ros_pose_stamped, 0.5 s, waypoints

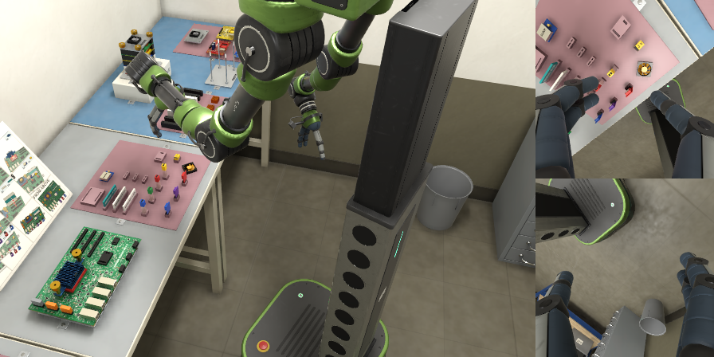R 293 -379 799, -26 18 -95, 83 -46 -31, 126, tips 0 -75 146, 12 74 147, -12 74 147. L 574 44 1040, 8 5 -100, -51 -86 -8, 63, tips 0 41 145, 12 -40 147, -12 -40 147. Base. Camera -332 883 2000, 39 -60 -70, -83 -56 2
right_pose: {position: {x: 0.2932, y: -0.3787, z: 0.7989}, orientation: {x: -0.853, y: -0.497, z: 0.065, w: 0.146}}
right_gripper: {position: 0.1261}
right_thumb: {thumb_x: 0.0000, thumb_y: -0.0749, thumb_z: 0.1456}
right_index: {index_x: 0.0115, index_y: 0.0737, index_z: 0.1467}
right_middle: {middle_x: -0.0115, middle_y: 0.0737, middle_z: 0.1467}
left_pose: {position: {x: 0.5744, y: 0.0436, z: 1.0398}, orientation: {x: -0.963, y: 0.265, z: -0.030, w: 0.032}}
left_gripper: {position: 0.0635}
left_thumb: {thumb_x: 0.0000, thumb_y: 0.0408, thumb_z: 0.1451}
left_index: {index_x: 0.0115, index_y: -0.0397, index_z: 0.1470}
left_middle: {middle_x: -0.0115, middle_y: -0.0398, middle_z: 0.1468}
base: {forward: 0.0000, left: 0.0000, turn_left: 0.000}

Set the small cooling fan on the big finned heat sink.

right_pose: {position: {x: 0.2931, y: -0.3780, z: 0.7992}, orientation: {x: -0.853, y: -0.497, z: 0.066, w: 0.146}}
right_index: {index_x: 0.0115, index_y: 0.0736, index_z: 0.1467}
right_middle: {middle_x: -0.0115, middle_y: 0.0736, middle_z: 0.1468}
left_pose: {position: {x: 0.5503, y: 0.0081, z: 1.0437}, orientation: {x: -0.969, y: 0.248, z: 0.000, w: 0.007}}
left_gripper: {position: 0.0642}
left_thumb: {thumb_x: 0.0000, thumb_y: 0.0418, thumb_z: 0.1449}
left_index: {index_x: 0.0115, index_y: -0.0400, index_z: 0.1470}
left_middle: {middle_x: -0.0115, middle_y: -0.0405, middle_z: 0.1466}
base: {forward: 0.0001, left: 0.0000, turn_left: 0.000}
